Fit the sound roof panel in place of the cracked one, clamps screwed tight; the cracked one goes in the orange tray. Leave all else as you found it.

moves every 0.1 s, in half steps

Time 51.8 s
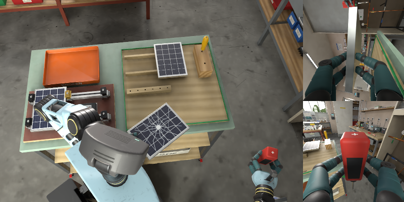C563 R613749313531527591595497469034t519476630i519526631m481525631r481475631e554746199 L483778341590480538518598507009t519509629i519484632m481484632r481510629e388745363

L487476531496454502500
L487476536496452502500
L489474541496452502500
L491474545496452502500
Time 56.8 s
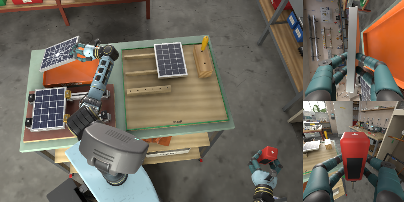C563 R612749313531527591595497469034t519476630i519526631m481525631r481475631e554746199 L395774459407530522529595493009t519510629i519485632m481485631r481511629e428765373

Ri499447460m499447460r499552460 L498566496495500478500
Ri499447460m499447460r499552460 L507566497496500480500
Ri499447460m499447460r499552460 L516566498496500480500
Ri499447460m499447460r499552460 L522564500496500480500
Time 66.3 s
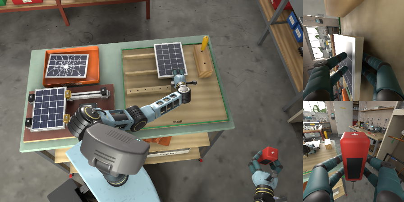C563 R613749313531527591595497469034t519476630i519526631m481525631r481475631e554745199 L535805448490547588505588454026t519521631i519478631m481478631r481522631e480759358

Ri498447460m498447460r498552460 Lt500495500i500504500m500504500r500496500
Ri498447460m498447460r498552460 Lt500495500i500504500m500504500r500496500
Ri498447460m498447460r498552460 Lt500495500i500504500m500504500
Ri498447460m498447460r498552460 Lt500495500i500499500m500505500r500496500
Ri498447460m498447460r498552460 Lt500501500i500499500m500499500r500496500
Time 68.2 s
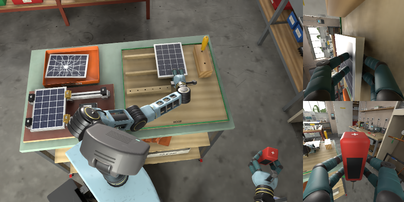C563 R613749312531527591595497469034t519476630i519526631m481525631r481475631e554745199 L535805448490545589504589455012t519513630i519484629m481484630r481513630e479759358

Ri498447460m498447460r498552460 L496492500506500500500
Ri498447460m498447460r498552460 L496484500516500502500
Ri498447460m498447460r498552460 L497474497527500502500
Ri498447460m498447460r498552460 L497466497536500504500
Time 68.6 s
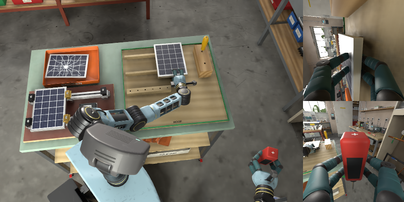C563 R613749313531527591595497469034t519476630i519526631m481525631r481475631e554745199 L535803449490538592503593463011t519511629i519484630m481484630r481511629e479759358

Ri498447460m498447460r498552460 L498460494543500504500
Ri498447460m498447460r498552460 L498454490545500505500t500469478i500549456m500550454r500457459
Ri498447460m498447460r498552460 L499446481547500504500t500471481i500550454m500551452r500459463
Ri498447460m498447460r498552460 L493442468545502505500t500473483i500551451m500552449r500461466
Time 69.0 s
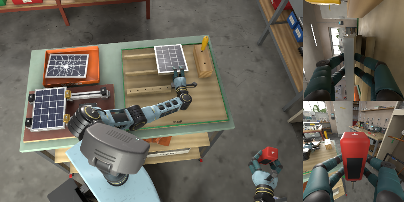C563 R613749313531527591595497469034t519476630i519526631m481525631r481475631e554745199 L535796448489514598501599486009t519506624i519481632m481481632r481506625e479759358

Ri498447460m498447460r498552460 L478442448538504504500t500476486i500552450r500463469
Ri498447460m498447460r498552460 L459446428529506503500t500478488i500552452m500553450r500465472e414572460
Ri498447460m498447460r498552460 L439452411520508500500t500480489i500553450r500466474
Ri498447460m498447460r498552460 L428458400515510500500t500480490m500553449r500467475
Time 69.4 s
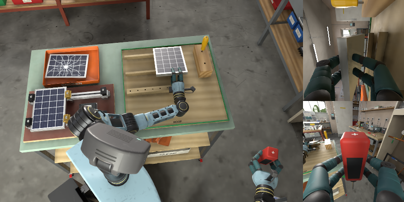C563 R613749313531527591595497469034t519476630i519526631m481525631r481475631e554745199 L532789440491497600499600503007t519503623i519479632m481480632r481504623e467769352

Ri498447460m498447460r498552460 L422464396511510500500
Ri498447460m498447460r498552460 L421466394509510501500m500553448r500467476
Ri498447460m498447460r498552460 L423468393509510501500t500481491i500553449r500467477e387528441
Ri498447460m498447460r498552460 L425468393509512501500e387516447
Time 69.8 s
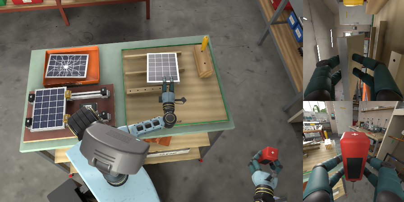C563 R613749313531527591595497469034t519476630i519526631m481525631r481475631e554745199 L519782420499494600500600506007t519503623i519479632m481480632r481504623e447777340

Ri498447460m498447460r498552460 L430470390509516501500m500553447r500468478e386506455
Ri498447460m498447460r498552460 L433472387509520501500
Ri498447460m498447460r498552460 L441476384509526501500i500553448r500468479
Ri498447460m498447460r498552460 L448478381509530501500
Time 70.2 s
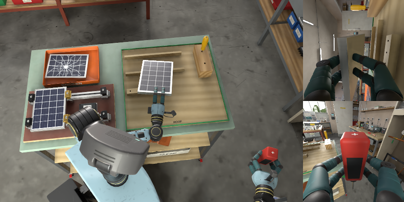C563 R613749313531527591595497469034t519476630i519526631m481525631r481475631e554746199 L508778402510491599502600509008t519503624i519479632m481480632r481504623e427777332

Ri498447460m498447460r498552460 L456480380509536501500t499481491i500553447m500553446r500469480
Ri498447460m498447460r498552460 L465482380506540500500
Ri498447460m498447460r498552460 L473486383506542500500t500482492r500469481e404460510
Ri498447460m498447460r498552460 L479488387506544500500
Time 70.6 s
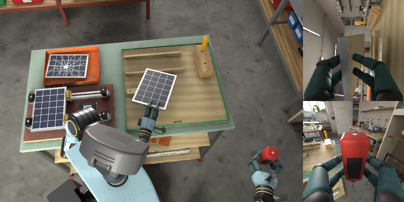C563 R613749313531527591595497469034t519476630i519526631m481525631r481475631e554746199 L503775381532490594504599509008t519504625i519480632m481481632r481504624e409772329

Ri498447460m498447460r498552460 L485492391506546500500i500552446m500552445r500469482
Ri498447460m498447460r498552460 L491494395506548498500
Ri498447460m498447460r498552460 L495494400506548498500i500552444m500552444
Ri498447460m498447460r498552460 L499494403506548498500m500552443
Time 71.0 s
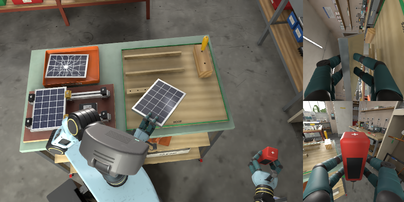C563 R613749313531527591595497469034t519476630i519526631m481525631r481475631e554746199 L501774365552489584506599509008t519505626i519480632m481482632r481506625e397765333

Ri498447460m498447460r498552460 L499496405506548498500
Ri498447460m498447460r498552460 L501496409506546498500i500551443m500551442r500466478
Ri498447460m498447460r498552460 L500498422506540498500
Ri498447460m498447460r498552460 L500498437506532498500
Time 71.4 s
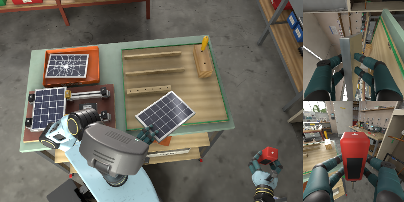C563 R613749313531527591595497469034t519476630i519526631m481525631r481475631e554746199 L502774348574488566509599507009t519506627i519481632m481483632r481508627e392760338

Ri498447460m498447460r498552460 L499498461
Ri498447460m498447460r498552460 Li500551442m500550441
Ri498447460m498447460r498552460 L498498494504504498500
Ri498447460m498447460r498552460
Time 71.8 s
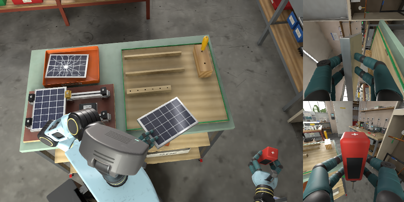C563 R613749313531527591595497469034t519476630i519526631m481525631r481475631e554746199 L502774343580488559510599507009t519507627i519482632m481483632r481508627e391759340

Ri498447460m498447460r498552460
Ri498447460m498447460r498552460 L496498502505500496500t499478489r500464476
Ri498447460m498447460r498552460
Ri498447460m498447460r498552460
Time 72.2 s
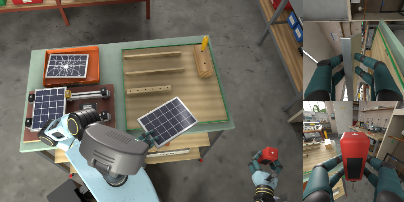C563 R613749313531527591595497469034t519476630i519526631m481525631r481475631e554746199 L502774343580487559510599507009t519508628i519482632m481484632r481509628e391759341

Ri498447460m498447460r498552460 L497498499505500496500
Ri498447460m498447460r498552460 Lt500476487r500462474
Ri498447460m498447460r498552460
Ri498447460m498447460r498552460
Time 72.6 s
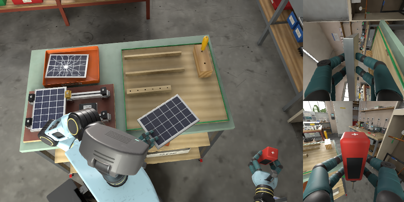C563 R613749313531527591595497469034t519476630i519526631m481525631r481475631e554746199 L502774343580487559511599508009t519509629i519484631m481485631r481510629e392759341

Ri498447460m498447460r498552460 Lt500474485i500548444m500548443r500460471 B500500502
Ri498447460m498447460r498552460 Lm500548444r500459470 B499500508
Ri498447460m498447460r498552460 B498500517
Ri498447460m498447460r498552460 B497499527
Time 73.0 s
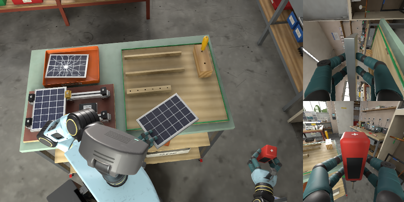C563 R612749315529527592595497470034t519476630i519526631m481525631r481475631e555746201 L501774343579487560511599508009t519510629i519484630m481486630r481511630e390759339

Ri498447460m498447460r498552460 B497499537
Ri498447460m498447460r498552460 B496499545
Ri498447460m498447460r498552460 B495499553
Ri498447460m498447460r498552460 B494499560
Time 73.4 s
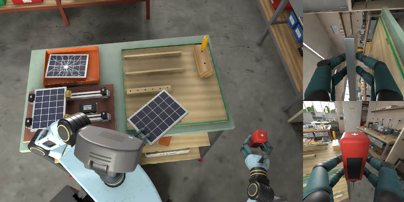C563 R605749332517527595599497483034t519476630i519526631m481525631r481475631e563746212 L491774346571487570509599510009t519510629i519484630m481486630r481511630e382759328

Ri498447460m498447460r498552460 B494499567
Ri498447460m498447460r498552460 B493499572
Ri498447460m498447460r498552460 B493498577
Ri498447460m498447460r498552460 B492498580
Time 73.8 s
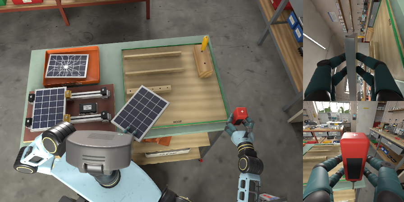C563 R589749358497527596600497504034t519476630i519526631m481526631r481475631e573746231 L474774348555487583507599511009t519510629i519484630m481486630r481511630e371759308

Ri498447460m497447460r497552460 B492498583
Ri498447460m497447460r497552460 B492499585
Ri498447460m497447460r497552460 B492498586
Ri497447460m497447460r497552460 B492498585
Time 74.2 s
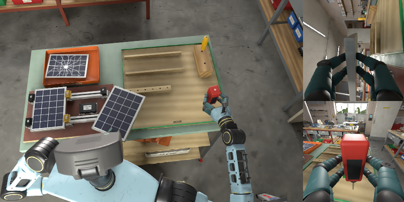C563 R563749383474527593596497528034t519476630i519526631m481526631r481475631e578746256 L455774346533487593504599513009t519510629i519484630m481486630r481511630e364759282

Ri497447460m497447460r497552460 B492498583
Ri497447460m497447460r497552460 B492498580
Ri497447460m497447460r497552460 B493498576
Ri497447460m497447460r497552460 B493499571
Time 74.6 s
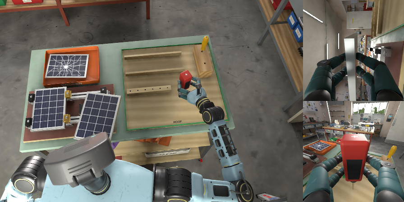C563 R534749401453527584587497549034t519476630i519526631m481526631r481475631e578746281 L437774339510487599501599513009t519510629i519484630m481486630r481511630e364759256

Ri497447460m497447460r497552460 B494499566
Ri497447460m497447460r497552460 B494499560
Ri497447460m497447460r497552460 B495499552
Ri497447460m497447460r497552460 L499496497 B496499544
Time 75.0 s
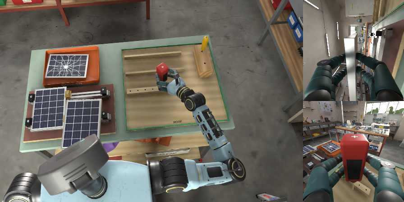C563 R512749409440527576578497563034t519476630i519526631m481526631r481475631e574746299 L426774333495487599499599513009t519510629i519484630m481486630r481511630e368759237

Ri497447460m497447460r497552460 B497499535
Ri497447460m497447460r497552460 B497500526
Ri497447460m497447460r497552460 B498500517
Ri497447460m497447460r497552460
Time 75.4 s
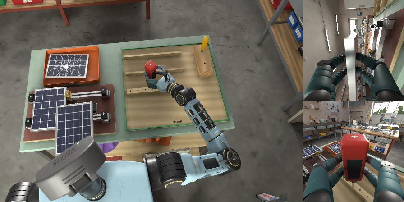C563 R497749412433527569571497570034t519476630i519526631m481526631r481475631e571746307 L420774327485487598498599513009t519510629i519484630m481486630r481511630e371759228

Ri497447460m497447460r497552460
Ri497447460m497447460r497552460
Ri497447460m497447460r497552460
Ri497447460m497447460r497552460
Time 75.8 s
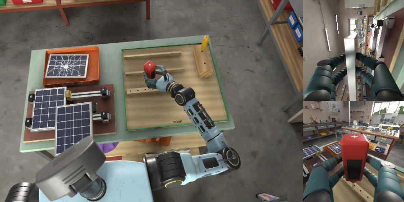C563 R497749412433527569571497570034t519476630i519526631m481526631r481475631e571746307 L420774327485487598498599513009t519510629i519484630m481486630r481511630e371759228

Ri497447460m497447460r497552460
Ri497447460m497447460r497552460
Ri497447460m497447460r497552460
Ri497447460m497447460r497552460
Ri497447460m497447460r497552460
Ri497447460m497447460r497552460
Ri497447460m497447460r497552460
Ri497447460m497447460r497552460
Ri497447460m497447460r497552460 L500500494
Ri497447460m497447460r497552460 L501512483503502503500
Ri497447460m497447460r497552460 L506528465502506504500
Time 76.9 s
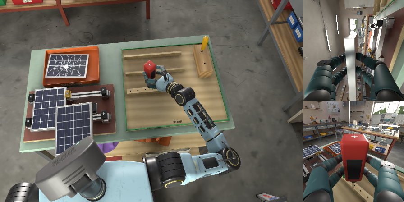C563 R497749412433527569571497570034t519476630i519526631m481526631r481475631e571746307 L420774327485487598497599513009t519510629i519484630m481486630r481511630e371759228

Ri497447460m497447460r497552460 L510552441499510504500
Ri497447460m497447460r497552460 L515572423498514506500
Ri497447460m497447460r497552460 L516584419498514506500
Ri497447460m497447460r497552460 L515588426499514507500
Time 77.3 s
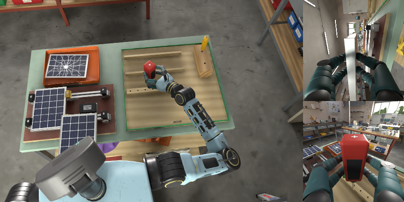C563 R497749412433527569571497570034t519476630i519526631m481526631r481475631e571746307 L422785316492489599496599511009t519510629i519484630m481486630r481511630e368757227

Ri497447460m497447460r497552460 L510584451500510506500
Rt500537479i497447460m497447460r497552460 L504578477
Ri497447460m497447460r497552460 L500560503
Ri497447460m497447460r497552460 L497538516
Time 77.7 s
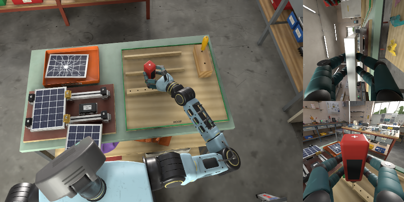C563 R497749412433527569571497570034t519476630i519526631m481525631r481475631e571746307 L423799311496490599494599510009t519510629i519484630m481486630r481511630e371759228

Ri497447459m497447459r497552460 L497516516502500501500
Ri497447459m497447459r497552460 L498504509
Ri497447460m497447460r497552460
Ri497447460m497447460r497552460 L498498499
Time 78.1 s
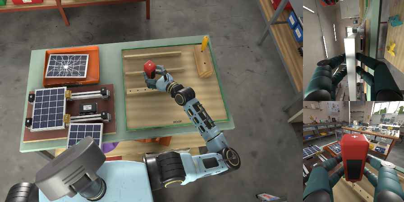C563 R497749412433527569571497570034t519476630i519526631m481525631r481475631e571746307 L423801313496490599494599509009t519510629i519484630m481486630r481511630e372761229

Ri497447460m497447460r497552460
Ri497447459m497447459r497552460
Ri497447459m497447459r497552460
Ri497447460m497447460r497552460
Ri497447460m497447460r497552460 L499498502
Ri498447460m497447460r498552460 L498500509503500500500
Ri498447459m498447459r498552460 L498500514
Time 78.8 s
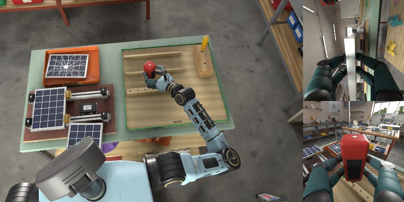C563 R497749412433527569571497570034t519476630i519526631m481525631r481475631e571746307 L423801314496491600494599509009t519510629i519484630m481486630r481511630e372761229

Ri498447459m498447459r498552460 L498496512
Ri498447460m498447460r498552460 L499490507
Ri498447460m498447460r498552460 L499486502
Ri498447460m498447460r498552460 L499486502
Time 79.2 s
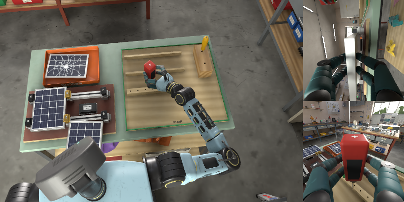C563 R497749412433527569571497570034t519476630i519526631m481525631r481475631e571746307 L423801316496491600495599509009t519510629i519484630m481486630r481511630e372761230

Ri498447459m498447459r498552460 L498492506
Ri498447459m498447459r498552460 L497498510
Ri498447459m498447459r498552460 L497504513
Ri498447460m498447460r498552460 L498504512e498508512
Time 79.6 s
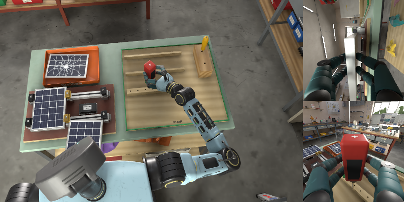C563 R497749412433527569571497570034t519476630i519526631m481525631r481475631e571746307 L423800317496491600495599509009t519510629i519484630m481486630r481511630e372761230

Ri498447460m498447460r498552460 Le497506510
Ri498447459m498447459r498552460
Ri498447459m498447459r498552460
Ri498447459m498447459r498552460
Ri498447460m498447460r498552460 Lt499473484i500547446m500547445r501458469
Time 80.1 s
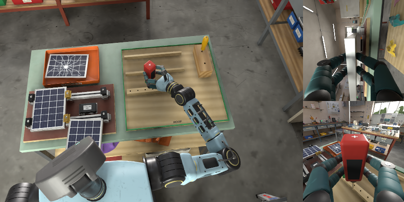C563 R497749412433527569571497570034t519476630i519526631m481525631r481475631e571746307 L423801319496491600495599509009t519510629i519484630m481486630r481512630e371762231

Ri498447460m498447460r498552460 L498498496
Ri498447459m498447459r498552460 L495498496
Ri498447459m498447459r498552460 L493500496502500501500
Ri498447459m498447459r498552460 L494498498502498501500
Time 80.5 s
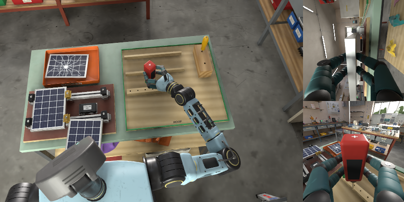C563 R497749412433527569571497570034t519476630i519526631m481525631r481475631e571746307 L422801319496491600495599509009t518510629i519485630m481486630r481512630e371762231

Ri498447460m498447460r498552460 L500498500502494501500
Ri498447460m498447460r498552460 L507496504503492500500
Ri498447459m498447459r498552460 L513496506503490500500
Ri498447459m498447459r498552460 L515496507503490500500
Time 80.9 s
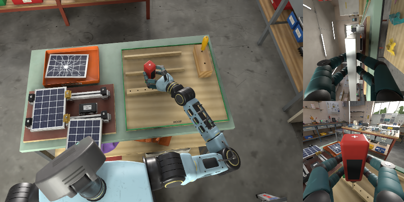C563 R497749412433527569571497570034t519476630i519526631m481525631r481475631e571746307 L423801320492492599495600508009t518510629i519485630m481486630r481512630e373763231

Ri498447459m498447459r498552460 L516496509503490500500t500472484r501457468
Ri498447460m498447460r498552460 L516496509503492500500
Ri498447460m498447460r498552460 L516494509503492500500
Ri498447459m498447459r498552460
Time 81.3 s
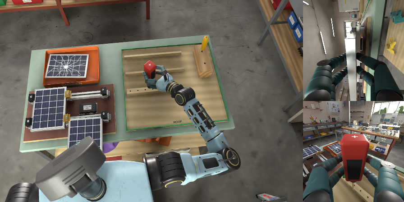C563 R497749412433527569571497570034t519476630i519526631m481525631r481475631e571746307 L426801321487492599495600507009t519510629i519485630m481486630r481512630e378765230

Ri498447459m498447459r498552460
Ri498447459m498447459r498552460
Ri498447460m498447460r498552460
Ri498447460m498447460r498552460
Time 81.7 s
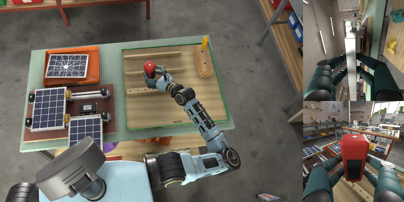C563 R497749412433527569571497570034t519476630i519526631m481525631r481475631e571746307 L427800322486493599495600507009t519510629i519485630m481486630r481512630e380765230

Ri498447459m498447459r498552460 L500498497
Ri498447459m498447459r498552460 L499498504
Ri498447459m498447459r498552460 L498496522
Ri498447460m498447460r498552460 L495496537
Ri498447460m498447460r498552460 L493494552502500501500
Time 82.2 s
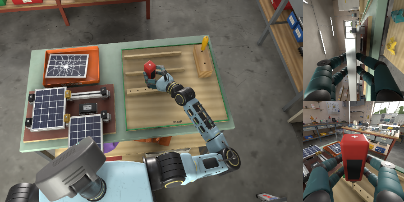C563 R497749412433527569571497570034t519476630i519526631m481525631r481475631e571746307 L426800324486493599495600507009t519510629i519485630m481486630r481512630e380766232

Ri498447459m498447459r498552460 L492494559
Ri498447459m498447459r498552460 L491494563e507518529
Ri498447459m498447459r498552460 L491494563502500501500e506518531
Ri498447460m498447460r498552460 L493494562e507518532
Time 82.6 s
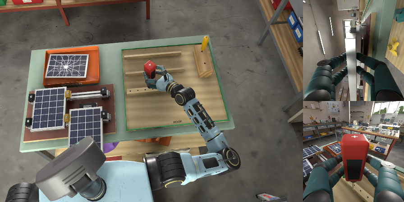C563 R497749412433527569571497570034t519476630i519526631m481525631r481475631e571746307 L425800336486494599495600506009t519510629i519485630m481486630r481512630e382769236

Ri498447460m498447460r498552460 L493494562502500501500e510516532
Ri498447459m498447459r498552460 L491494560502500501500e510516532
Ri498447459m498447459r498552460 L491494558e510516532
Ri498447459m498447459r498552460 L493496549502500501500e508514528
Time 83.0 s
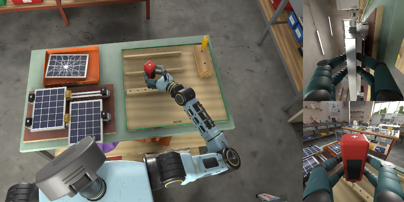C563 R497749412433527569571497570034t519476630i519526631m481525631r481475631e571746307 L424800347486495599495600505009t519510629i519485630m481486630r481512630e384772241

Ri498447460m498447460r498552460 L495496537e506510524
Ri498447460m498447460r498552460 Le503506515
Ri498447459m498447459r498552460
Ri498447459m498447459r498552460 L498496499
Ri498447459m498447459r498552460
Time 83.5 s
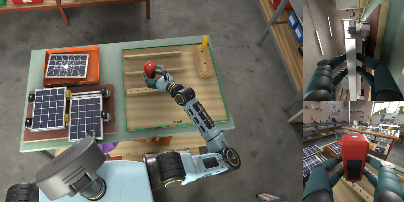C563 R497749412433527569571497570034t519476630i519526631m481525631r481475631e571746307 L424800351486495599495600504009t519510629i519485630m481486630r481512630e385773243

Ri498447459m498447459r498552460
Ri498447459m498447459r498552460
Ri498447459m498447459r498552460
Ri498447459m498447459r498552460
Ri498447460m498447460r498552460 L498496499
Ri498447460m498447460r498552460 L499496502502500501500
Ri498447459m498447459r498552460
Ri498447459m498447459r498552460
